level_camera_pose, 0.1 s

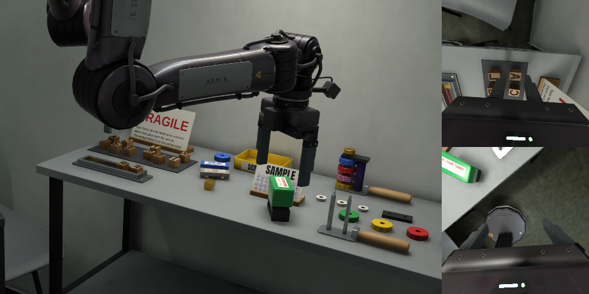R 143 357 1034, 0 100 0, 55 0 -84, 110. L -257 477 1611, 0 100 0, 46 0 89, 35. Base. Camera 1329, 3 30 95, 100 -9 0
R536589508500600500555500416110 L436619653500600500546500589035 B500500500

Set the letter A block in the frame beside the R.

L436619653500600500546499589035
